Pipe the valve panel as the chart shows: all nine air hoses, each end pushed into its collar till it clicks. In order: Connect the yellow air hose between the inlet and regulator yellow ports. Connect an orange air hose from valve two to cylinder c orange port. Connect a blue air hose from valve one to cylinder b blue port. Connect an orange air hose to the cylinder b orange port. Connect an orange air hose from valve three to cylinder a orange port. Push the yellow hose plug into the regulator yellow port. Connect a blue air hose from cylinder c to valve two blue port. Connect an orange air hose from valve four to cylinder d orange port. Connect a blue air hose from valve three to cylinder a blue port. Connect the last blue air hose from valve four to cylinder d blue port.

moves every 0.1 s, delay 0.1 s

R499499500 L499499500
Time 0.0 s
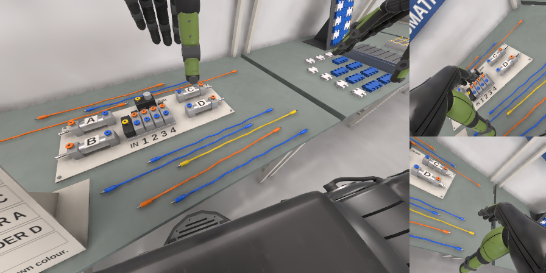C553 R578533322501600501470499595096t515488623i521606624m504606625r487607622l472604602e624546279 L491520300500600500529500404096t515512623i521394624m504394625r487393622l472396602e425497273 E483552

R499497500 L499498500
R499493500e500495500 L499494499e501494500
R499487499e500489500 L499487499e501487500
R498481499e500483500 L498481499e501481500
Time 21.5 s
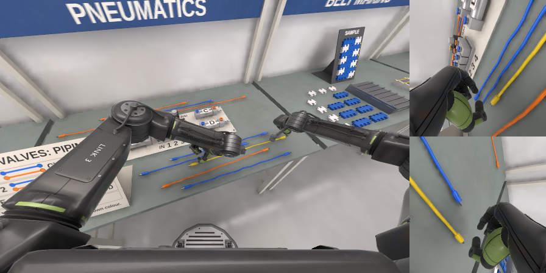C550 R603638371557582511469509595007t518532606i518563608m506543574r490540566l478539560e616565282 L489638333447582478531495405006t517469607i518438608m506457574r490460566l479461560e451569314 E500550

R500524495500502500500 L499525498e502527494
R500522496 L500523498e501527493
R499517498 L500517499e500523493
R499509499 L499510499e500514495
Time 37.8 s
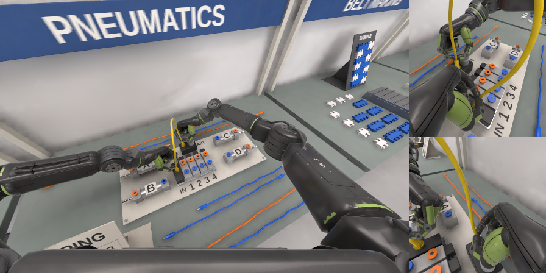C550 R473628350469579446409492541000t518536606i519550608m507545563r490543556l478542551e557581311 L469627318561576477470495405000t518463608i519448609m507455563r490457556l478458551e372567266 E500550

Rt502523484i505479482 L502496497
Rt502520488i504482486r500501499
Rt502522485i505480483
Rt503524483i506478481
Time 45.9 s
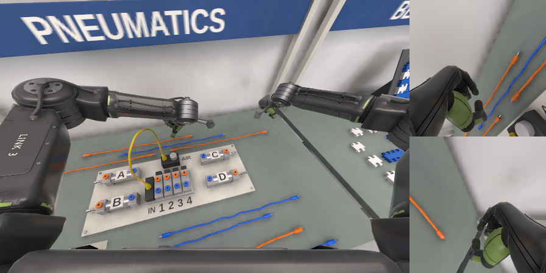C550 R580618381551585512465508593008t517529606i518561607m506544574r490540566l479540559e607549294 L462618353451586489512494401004t517468605i519442605m506457573r490460566l479460559e418548311 E500550

R504541499501502496500t500501500i499502501m500500501r500501500l500500501 L500541500499499505500m500500501
R501531499501501497500r500500501 L499532499500499503500
R500522498501501498500m500500502l500500501 L499523499
R499511498t500498501 L499512499t500501500
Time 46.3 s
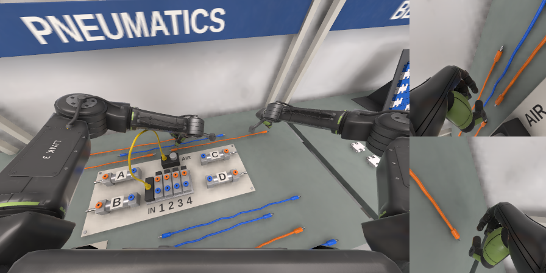C550 R582635381556582512468509594006t517532606i518562608m506544574r490540566l479539560e603559297 L462635353445583487515494401006t517468606i518437608m506457574r490460566l479461560e426560313 E500550

Ri500501500
R499499499
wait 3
R499498499 L498499499
hold
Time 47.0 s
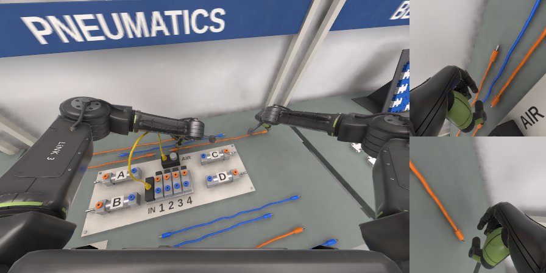C550 R583636382556582512468508594007t518531606i518563608m506544574r490540566l478540559e603560297 L462636354445583487515494401007t517469606i518437608m506457574r490460566l479461560e426561313 E500550

hold
R499498499 L499499499
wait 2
R498506499500502500500 L499507499500497500500
R497514499500505500500 L499515498500494500500
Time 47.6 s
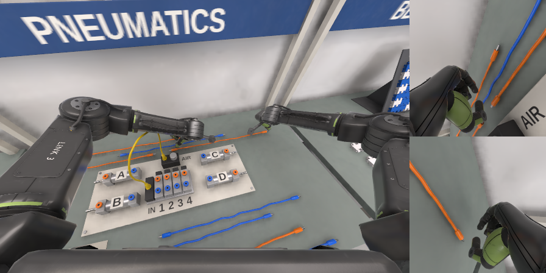C550 R583636382556582512469508595007t517531606i518563608m506544574r490540566l478540559e602561298 L462636354445583487515494401007t517469606i518437608m506457574r490460566l479461560e426562313 E500550

R496522499500506500500 L500522498500492500500
R496525499500506500500e485514509 L500525499500493501500e515517500
R498523498 L500524499501495501500e512514499
R499517498 L499518498501498500500e508512499
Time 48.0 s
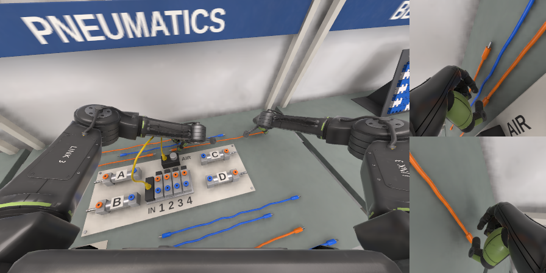C550 R582646381557582506477509597007t518531606i518563608m506544574r490540566l478540559e597566300 L462646353446582481525494403007t517469606i518437608m506457574r490460566l479461560e432569313 E500550

R499509498 L499510498
hold
hold
hold
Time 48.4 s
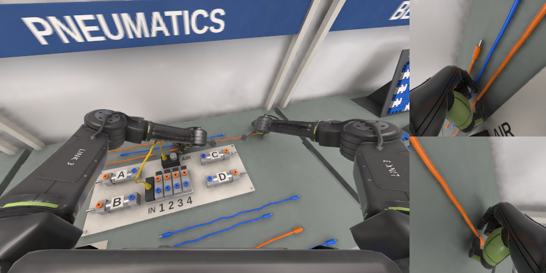C550 R581650382557582507477508597007t518531606i518563608m506544574r490540566l478540559e597568301 L463650354447583482526496404007t517469606i518437608m506457574r490460566l479461560e432570313 E500550

hold
R499500499t500505500i500495500 Lt500495500i500505500
hold
hold
Rt500502500i501495500 Li501505500
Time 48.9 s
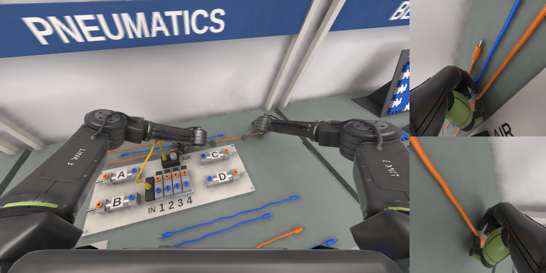C550 R581650382557582507477508597002t518534606i518559608m506544574r490540566l478540559e596568301 L462650354447583482527496404003t517465606i518439608m506457574r490460566l479461560e432570313 E500550

Li501506500
Rt500501500i501496500 Lt500499500i500501499
Rt500497500i500496500 Lt501500499i501504498
Ri500496500 Lt501492495i502511493m500500498r500500498l500500498
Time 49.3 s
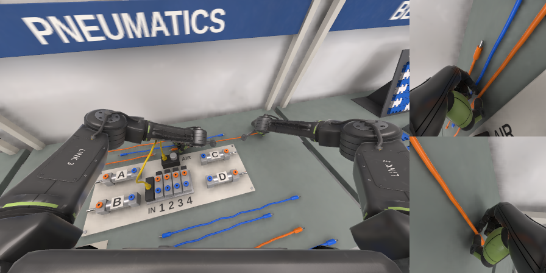C550 R581650382557582507477508597000t518536606i519555608m506544574r490540566l478540559e597568301 L463650354447583482527496404000t517463606i518441608m506457574r490460566l479461560e432570313 E500550

Ri500495500 Lt502484490i504519489m500500497r500500497
Ri501496500 Lt500498502i500499501m500500501r500500501l500501500
Ri501496499 Lt500499500i501503499m500500501r500500501l500500501
Rt500501500i500499500 Lt501489494i502512493m500500499r500499499l500500499
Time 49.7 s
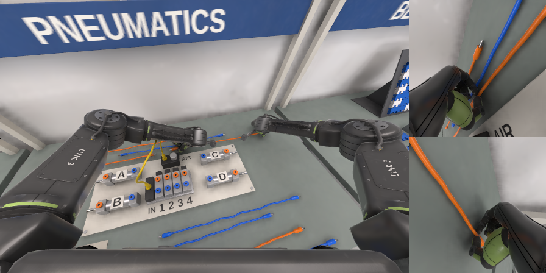C550 R581650382557582507477508597000t518533607i519552608m506544574r490540566l478540559e597568301 L463650354447583482527496404000t518460605i519444607m506457573r490460565l479461559e432570313 E500550

Rt501510495i502492494m500500499r500500499l500500499 Lt503481487i505521486m500500497r500500497l501500497
Rt502519489i503484488m500500497r500500497l500500497 Lt503480486i504522485m500500497r500500497l501499497
Rt503525484i505479483l501500497 Lt502480485m500500497r500500497l501499498
Rm500500497r500500497 Lt503479485i505522484m500500497r500500497l501499498
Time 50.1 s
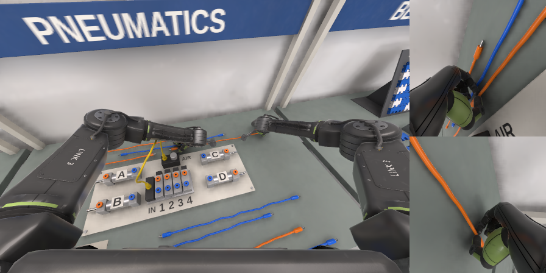C550 R581650382557582507477508597000t518535606i519550607m506544572r490540564l478540557e596568301 L463649354447583482526496404000t518460606i519445608m506457570r490460562l479460556e432570313 E500550

Rm500500497r500500497l501501498 Lt503478484m500500497l500500498
Rt503524484i505479483m500500497l501501498 Lm500500497r500500497l500500498
Ri505479482m500500497r500500497l500500498 Li505523483m500500497l500500498
Rt503525483m500500497r500500497l500500498 Lm500500497r500499497l500499498
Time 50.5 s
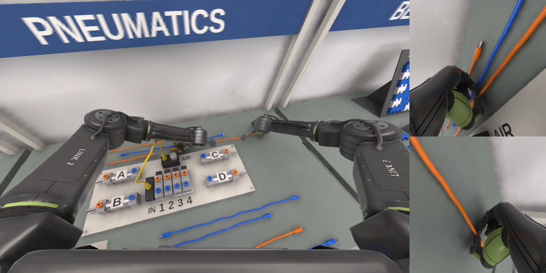C550 R581650382557582507477508597000t518536606i519550608m506544569r490540561l479540555e596568301 L463649354447583482526496404000t518460606i519445608m506457566r490460559l479460554e432570313 E500550

Rm500500497l500500498 Ll500499498
Rm500500497r500501497l500501498 Lm500499498
R500499499500501500500m500500497l500501498 L498501497t504477483r499499499l500499499
R500496499500501501500m500501498 L498498497499500498500m500499499
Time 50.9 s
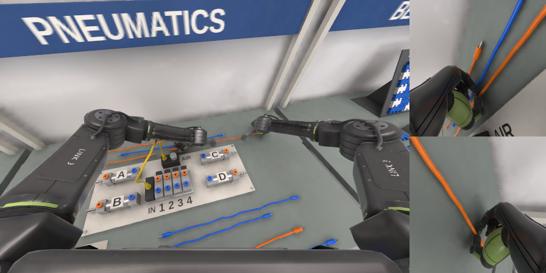C550 R581650382557582507477508597000t518536607i519550608m507544565r490540558l479541553e596568301 L463649354447583482526496404000t518460606i519445608m506456564r491459557l478459552e432570313 E500550

R499489499499501503500m500501498r500501499l500501499 L499491497500500496500m500499499r499498499
R498479499499500506500t503523484i505479483 L499482498501499493500i506523482
R497468498498501511500t502519488i504482487m500501498r499501499l500501499 L501470499503499490500
R495461497498501514500t501515491i503486490r499501498 L503462498504499486500e474477497
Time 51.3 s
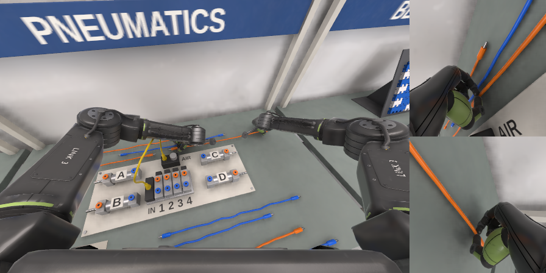C551 R581645381551586505477508597000t518536607i519551608m507545563r490542556l478542551e601564298 L463645353453587482527495404000t518460607i519445609m506455562r490457556l478458551e426566312 E500550

R493456496497501516500t501514492i503487491 L504457498505500484500i506523481
R491455495496501518500t501513492i503488491r500502499 L504455499505501482500
R490455496496501519500t501515492i503487491m500500501r500501500e512481490 L505455498505501481500
R489456495496500519500t502517490i504485489 L505457496505501482500
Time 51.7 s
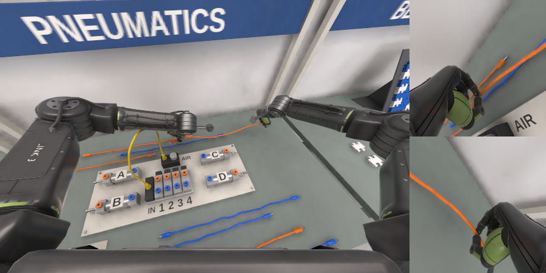C550 R577627380528596500477506597000t518536607i519551608m507546561r490543555l478543550e608555293 L466627353476596490525496403000t518460607i519446609m506455562r490457556l478458551e412556309 E500550

R487457493496500519500t501513492i503488491 L505458495505503482500
R486460491496500518500 L504460493504504482500
R484462489496499517500 L503462490504506482500e469490481
R482464488496498517500 L502465487503507482500
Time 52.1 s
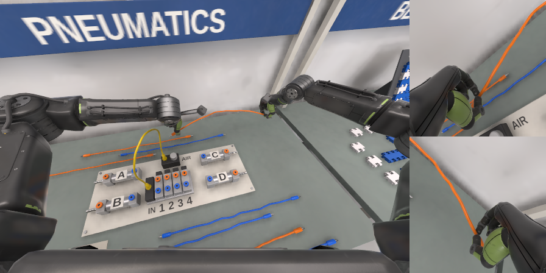C550 R571610377502600495475505597000t518536607i519551608m507546562r490543555l478543550e612552289 L469610351502600497519497402000t518460607i519446609m506455562r490457556l478458551e399552301 E500550

R480468486496498516500 L500469483502509483500
R478472484496497515500t501516491i503486490 L499473481502511485500
R477477483496496514500t501513493i503488492 L498478478501513486500
R477482482496496513500t501515492i503487491 L498482476500514487500
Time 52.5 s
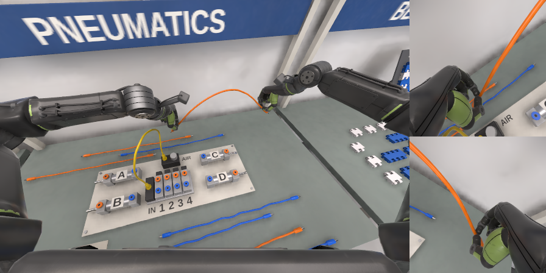C550 R563599372481598491471504596000t518536607i519550608m507546562r490543555l478543550e614551286 L471599346522597500507498400000t518460607i519446609m506455562r490457556l478458551e389551293 E500550

R476486480496495511500t501514492e503500497 L497486474499515488500
R476489479497495510500i503488491e503500496 L496490473499516489500
R475493480497495510500e501503499 L495494472498516489500
R475497479496495510500e501506499 L495497472497516489500
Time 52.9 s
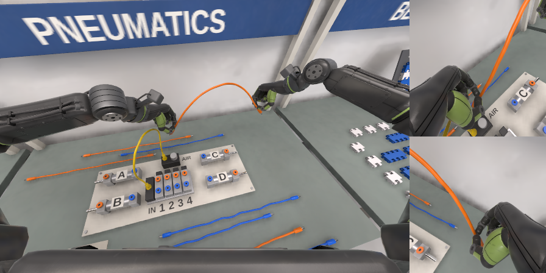C550 R551592363464592483463502593000t518536607i519550608m507546562r490543555l478543550e616551284 L470592334540591491481499402000t518460607i519446609m506455562r490457556l478458551e376553277 E500550

R475500479496495510500e500507500 L496500472497517490500
R476502480496495510500 L496504472497517490500
R476504480496495509500 L495507473496516491500
R476505479496495509500 L495508474495516491500
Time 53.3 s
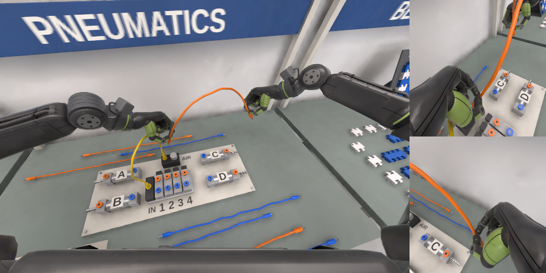C550 R540592354453585475455502590000t518536607i519550608m507546562r490543555l478543550e617554284 L469592322549584476458499409000t518460607i519446609m506455562r490457556l478458551e371556267 E500550

R477509479495495509500 L495510475495516491500
R478511481495495510500 L495512476494516491500
R479513482495495510500 L494514479494516491500
R481516484495495510500 L493516484493516491500
